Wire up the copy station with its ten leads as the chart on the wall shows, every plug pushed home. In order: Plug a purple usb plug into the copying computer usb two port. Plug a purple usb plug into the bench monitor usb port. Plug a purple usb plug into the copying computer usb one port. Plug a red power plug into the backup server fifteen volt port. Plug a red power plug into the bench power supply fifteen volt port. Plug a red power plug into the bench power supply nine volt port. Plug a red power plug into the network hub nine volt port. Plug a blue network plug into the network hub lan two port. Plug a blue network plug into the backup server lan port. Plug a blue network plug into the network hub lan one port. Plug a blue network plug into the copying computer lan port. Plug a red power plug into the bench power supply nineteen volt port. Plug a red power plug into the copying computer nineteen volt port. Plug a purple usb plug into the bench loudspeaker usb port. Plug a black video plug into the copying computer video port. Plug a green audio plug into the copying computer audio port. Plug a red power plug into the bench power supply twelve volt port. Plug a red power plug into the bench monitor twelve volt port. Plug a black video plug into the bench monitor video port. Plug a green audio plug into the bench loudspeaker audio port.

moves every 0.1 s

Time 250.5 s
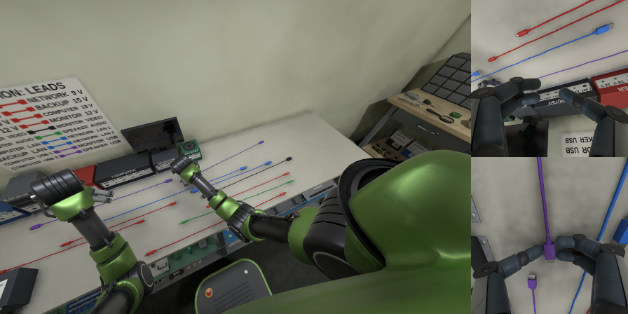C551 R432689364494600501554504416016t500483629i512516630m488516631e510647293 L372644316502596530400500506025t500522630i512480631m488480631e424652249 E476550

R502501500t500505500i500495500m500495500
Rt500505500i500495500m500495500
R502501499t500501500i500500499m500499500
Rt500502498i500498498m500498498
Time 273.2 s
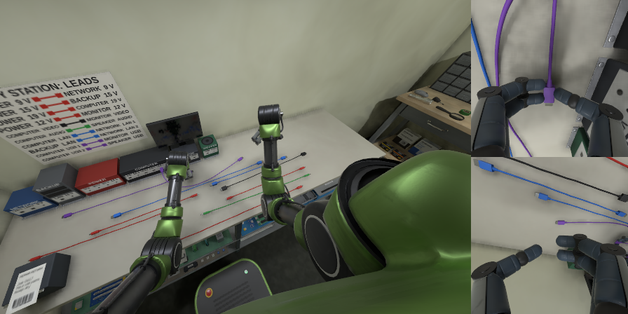C551 R532640393478595520431500428020t500481630i512517631m488517631e540648308 L436685372503600505461496592011t500514629i512486631m488486631e444645268 E476550

L546488506501510499500t500497499i500503499m500503499
L545486509503510493500i500503498
L536479512506509487500
L514468515510506481500m500503498
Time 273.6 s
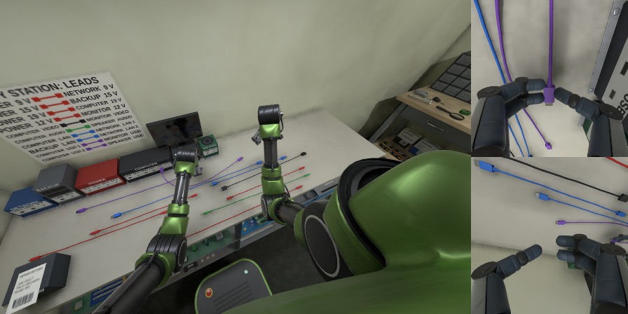C551 R532640393478595520431499428020t500481630i512517631m488517631e540648308 L450681375509599507471495595012t500515629i512486630m488486631e447644269 E476550

L493461517513503480500
L473459521515499488500t500496498
L463462524514496499500
L462470525511493511500
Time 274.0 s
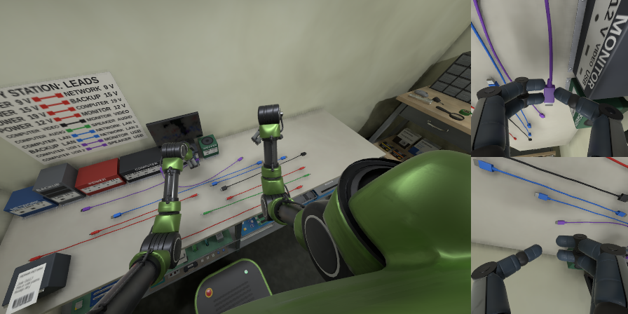C551 R532640393478595520431500428020t500481630i512517631m488517631e540648308 L446668382523595522470486594012t500515629i512486630m488486630e443643271 E476550

L466480524507492519500
L473491521504492522500i500504498m500504499
L480500517502494520500t500495498
L487507513500495516500
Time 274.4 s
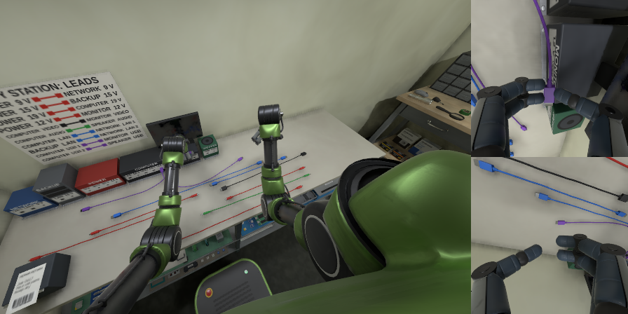C551 R532640393478595520431500428020t500481630i512517631m488517631e540648308 L436664389504596528467475591012t500515629i512486630m488486631e443640275 E476550

L491510509499497512500i500505498m500504498
L495510505
L497509503
L498508501
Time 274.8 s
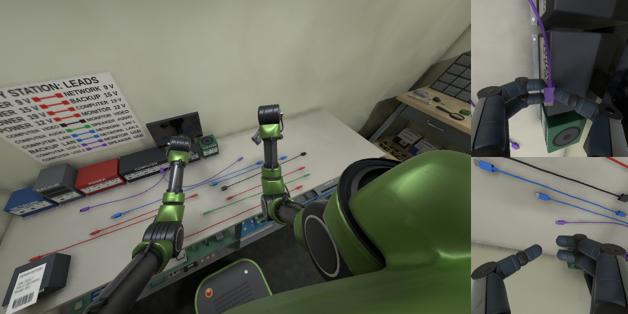C551 R532640393478595520431500428020t500481630i512517631m488517631e540648308 L433668393491596527468471590011t500514629i512486631m488486631e445638277 E476550

L499508501
L499510501
L498512502
hold
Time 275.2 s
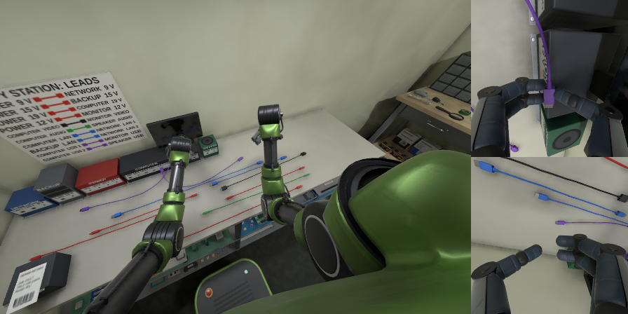C551 R532640393478595520431500428020t500481630i512517631m488517631e540648309 L433669394490596528468470590010t500514628i512487629m488486630e444638278 E476550

L499510501
hold
hold
hold
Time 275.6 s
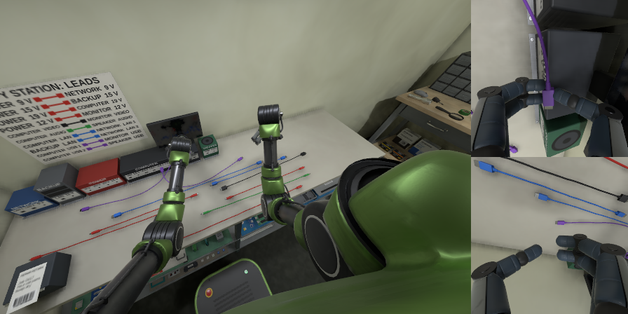C551 R532640394478595520431500428020t500481630i512517631m488517631e540648309 L432669395490595528468470590010t500513627i512487629m488486630e444638279 E476550

L499499493499497499500m500506498
L499490485499494498500t500494498i500507497m500508497
L495487474499486497500t500493497
L491487464499479495500t500492496
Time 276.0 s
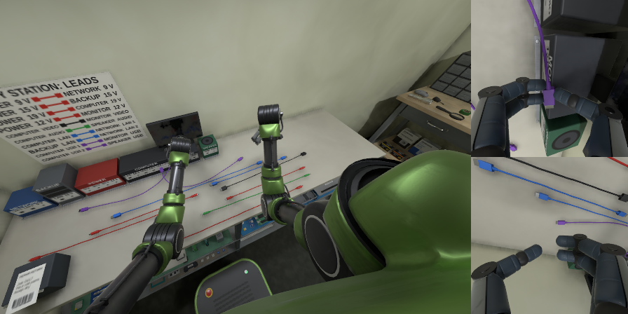C551 R532640393478596520431499428020t500481630i512517631m488517631e540647308 L432667391490596527462471588010t500514628i512487630m488487630e445639275 E476550

L486492458498471493500t500493496i500506497m500506497
L480498457497466491500t500492495m500507497
L475502459497463490500
L471504463497462490500
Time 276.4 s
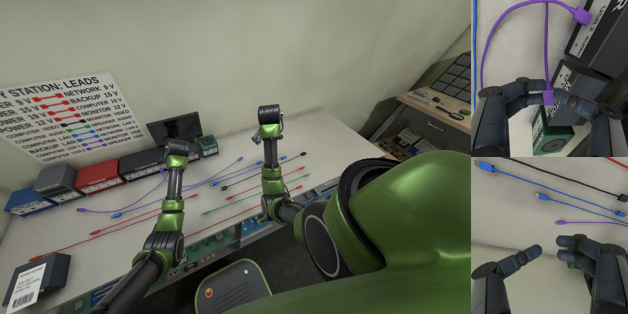C551 R532640393478595520431500428020t500481630i512517631m488517631e540648308 L427666378491597522433478571009t500513628i512487630m488487630e445643271 E476550

L469504465497461490500
L469503466498461490500
L469501467499461491500
L470500468499461492500
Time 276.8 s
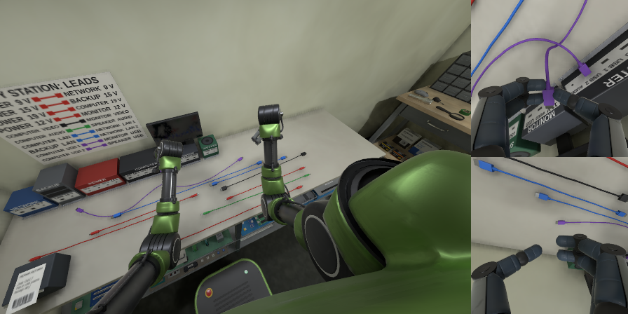C551 R532640393478595520431499428020t500481630i512517631m488517631e540648308 L418667368493598517410487541009t500513628i512487630m488487630e442644270 E476550

L470499469499461494500
L471498470499461495500
L473498472500463496500
L476498474500466497500
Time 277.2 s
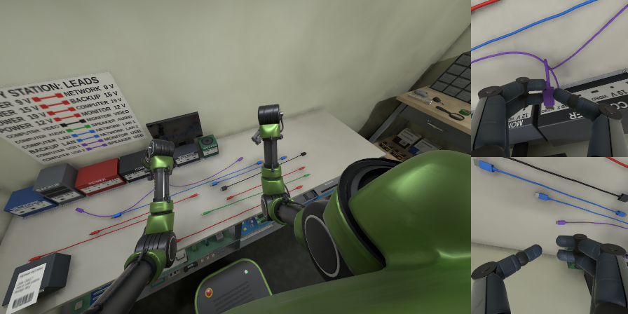C551 R532640393478595520431500428020t500481630i512517631m488517631e540648308 L409667359494599514400494499009t500513628i512487630m488487630e439643271 E476550

L481497478500472498500t500494497i500505498m500507497
L485497483500478499500t500495498i500504498m500506498
L491498489500487499500
hold
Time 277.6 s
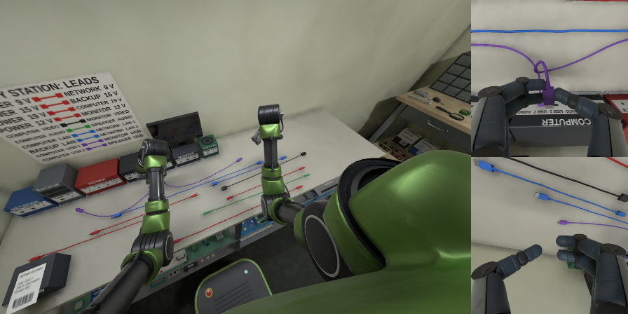C551 R532640393478595520431500428020t500481630i512517631m488517631e540648308 L403667352492599512406497467010t500513628i512487630m488486631e437643271 E476550

L498499497499498500500
hold
hold
hold
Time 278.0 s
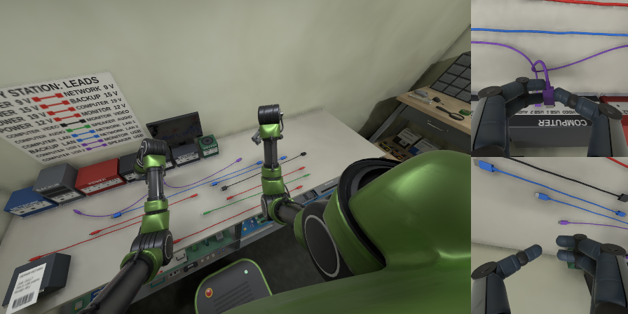C551 R532640393478595520431500428020t500481630i512517631m488517631e540648308 L402666351492599511406496465010t500513628i512487630m488487631e436642271 E476550

B500498500
B500489500
B500476500
B500463500
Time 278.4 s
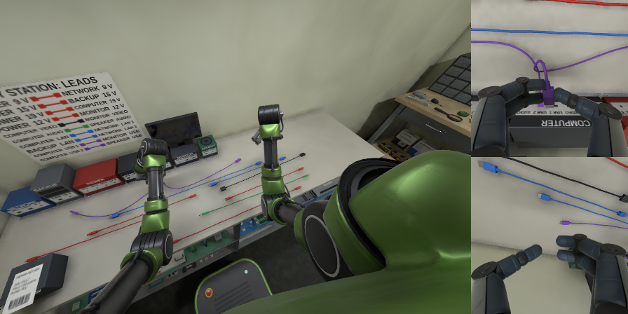C551 R533639393479596521431500428020t500481630i512517631m488517631e543648309 L403667352493599512406497465010t500513628i512487630m488487631e439642272 E476550

B500453500
B500445499
B499440499
B499439500
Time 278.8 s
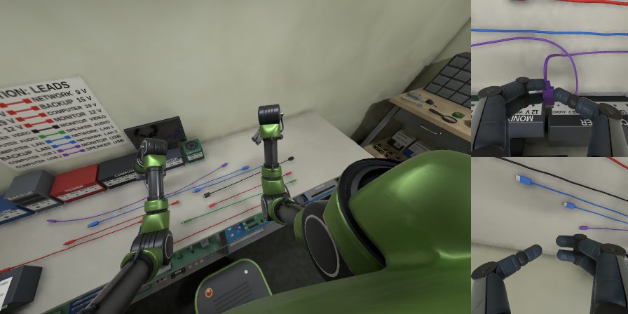C551 R532640393478595520431500428020t500481630i512517631m488517631e540648308 L402666351492599511406496465010t500513628i512487630m488487631e436642271 E476550

B500442500
B500447499
B500455499
B499466500
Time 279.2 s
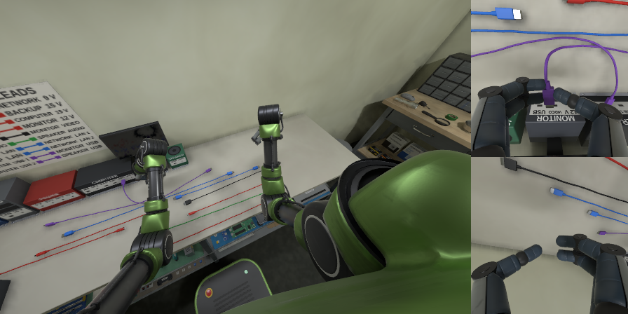C551 R531640393478595520431499428020t500481630i512517631m488517631e539648308 L401666351492599511406496465010t500513628i512487630m488487631e435642271 E476550

B500479500
B500491500
L497500497501500499500
hold
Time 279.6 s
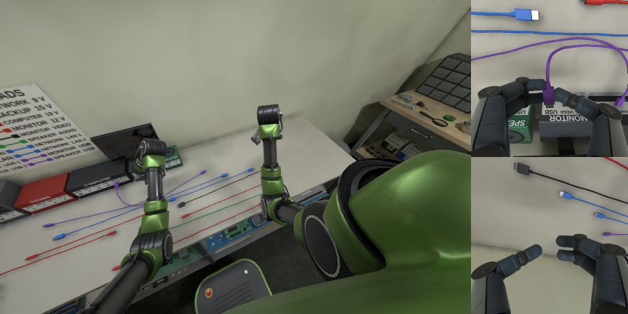C551 R531640393478595520431500428020t500481630i512517631m488517631e539648308 L401666351492599511406496465010t500513628i512487630m488487631e435643271 E476550

hold
hold
hold
hold
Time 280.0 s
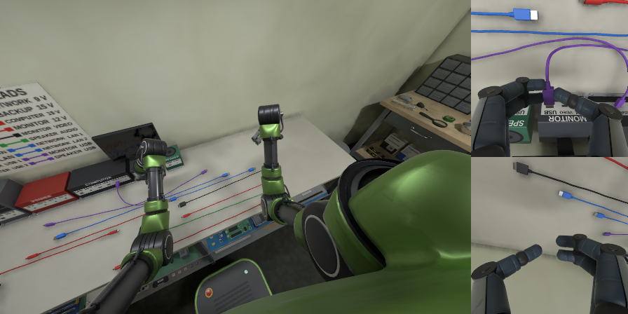C551 R532640393478595520431499428020t500481630i512517631m488517631e540648308 L402666351492599512406497465010t500513628i512487630m488487631e436643271 E476550

hold
hold
L496505504499500499500
L493512510497500499500
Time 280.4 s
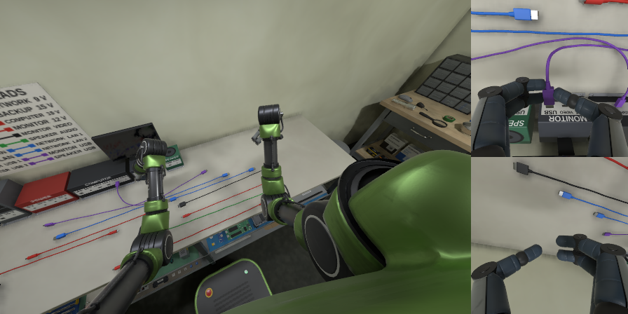C551 R532640393478595520431500428020t500481630i512517631m488517631e540648308 L402667352493599512406497465010t500513628i512487630m488487631e436642271 E476550

L488521519495500499500
L484527524493500498500
L483529525493500498500m500506497
L484528523494499498500t500493496i500505497m500507496
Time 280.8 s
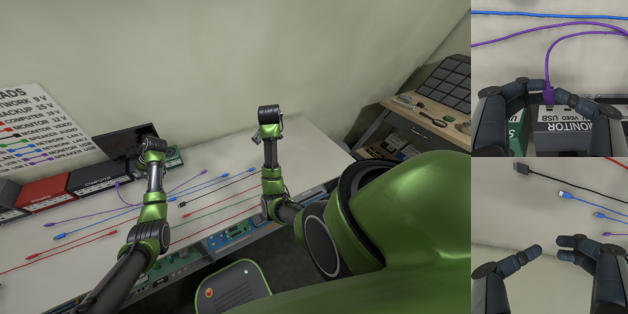C551 R532640393478595520431500428020t500481630i512517631m488517631e540648308 L398675359495600504406496465010t500513628i512487630m488487631e433636279 E476550

L488521516t500492496i500506497m500508496
L492513510498500499500i500507497
L495507506
L497504503t500495497i500504498m500506497
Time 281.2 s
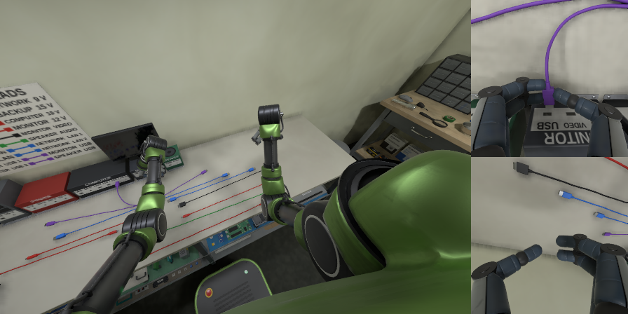C551 R532640393478595520431500428020t500481630i512517631m488517631e540648308 L395680363496600500406496465009t500513628i512487630m488487631e431630284 E476550

hold
hold
Li500505498
L500499499
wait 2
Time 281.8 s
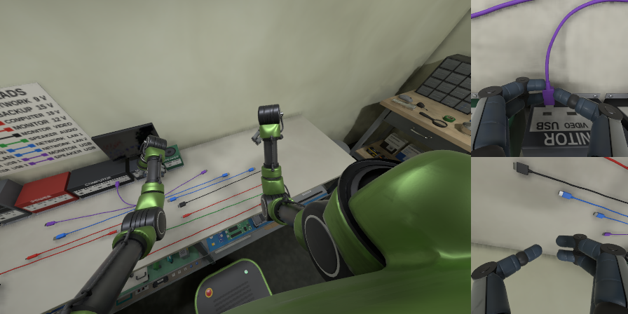C551 R532640393478595520431500428020t500481630i512517631m488517631e540648308 L394681364496600500406496465010t500513628i512487630m488487631e431630285 E476550

L499499500502503499500
L499499502504505498500
L498499503505507498500
L498498505505507498500
